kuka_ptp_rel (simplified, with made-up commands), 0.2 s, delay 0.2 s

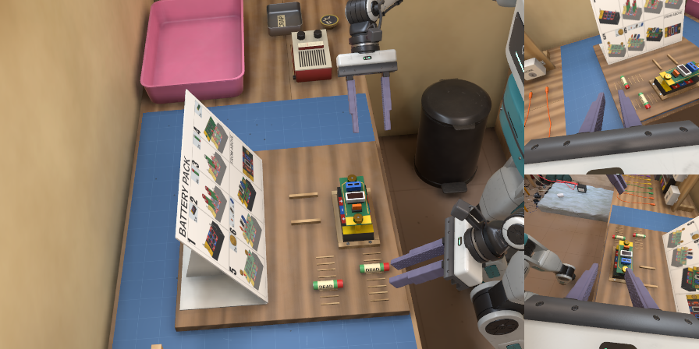R joints 70 45 -64 107 -75 68 -36, 440 -36 207, -2 70 -72, 100 2 0, 60. L joints 69 104 -78 140 -123 39 41, 435 346 193, 73 -16 -67, -21 -98 0, 30. Torso joints 349. Base. Camera 606 1026 1266, 6 -66 -75, -100 1 -9

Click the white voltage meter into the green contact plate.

END
